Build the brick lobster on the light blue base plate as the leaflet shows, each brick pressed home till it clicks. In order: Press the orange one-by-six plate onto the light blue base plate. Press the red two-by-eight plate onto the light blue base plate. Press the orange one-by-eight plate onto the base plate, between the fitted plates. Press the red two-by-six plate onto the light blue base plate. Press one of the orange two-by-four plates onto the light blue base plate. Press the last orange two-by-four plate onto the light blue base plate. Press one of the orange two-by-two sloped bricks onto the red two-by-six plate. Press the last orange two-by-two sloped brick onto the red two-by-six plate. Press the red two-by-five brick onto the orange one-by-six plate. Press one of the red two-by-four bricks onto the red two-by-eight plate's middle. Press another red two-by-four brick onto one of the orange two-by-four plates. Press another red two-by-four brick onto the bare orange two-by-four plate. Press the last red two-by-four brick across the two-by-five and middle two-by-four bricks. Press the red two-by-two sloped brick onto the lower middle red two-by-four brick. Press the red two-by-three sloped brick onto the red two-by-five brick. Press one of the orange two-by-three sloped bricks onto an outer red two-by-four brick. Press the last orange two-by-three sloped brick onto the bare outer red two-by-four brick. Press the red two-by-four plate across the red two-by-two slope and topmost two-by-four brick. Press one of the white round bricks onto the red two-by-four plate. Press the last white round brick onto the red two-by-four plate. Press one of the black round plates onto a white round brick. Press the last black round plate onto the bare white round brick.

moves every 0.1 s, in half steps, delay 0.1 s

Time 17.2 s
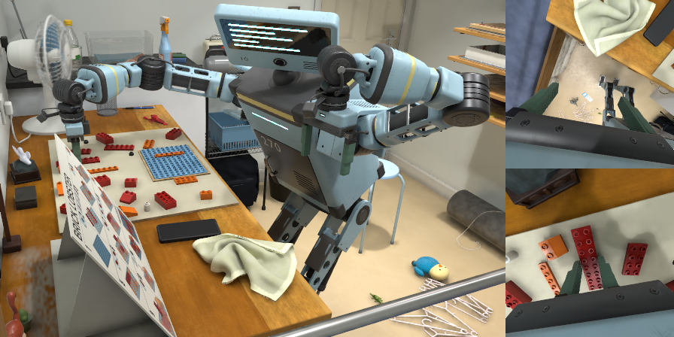C525 R371657587499600499462500592028e418602648 L543609489501600500439500579110e618572499

hold
hold
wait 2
R500476500
R506452501
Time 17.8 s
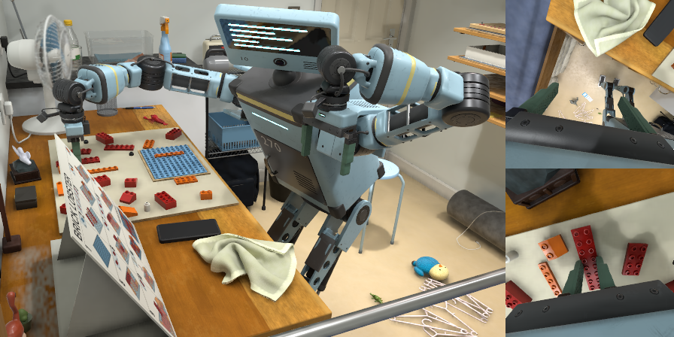C525 R371657587499600500462500592025e418602648 L543609489501600500439500579110e618572499

R532444498
R561452500
R584464503e507470551
R595478504499500498500e507474551
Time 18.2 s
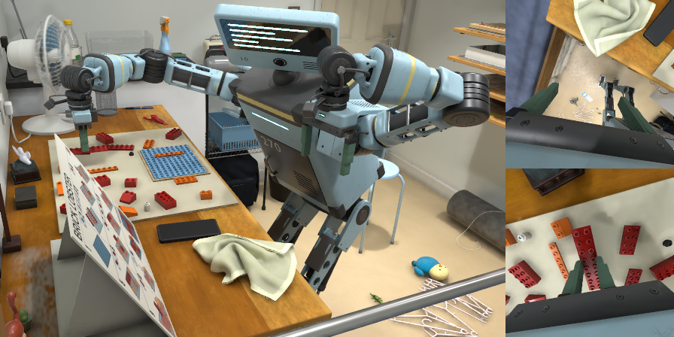C525 R380646587499600499462500592025e419597652 L543609489501600500439500579110e618572499

R601488502
R602494501
R602496501
R602496501
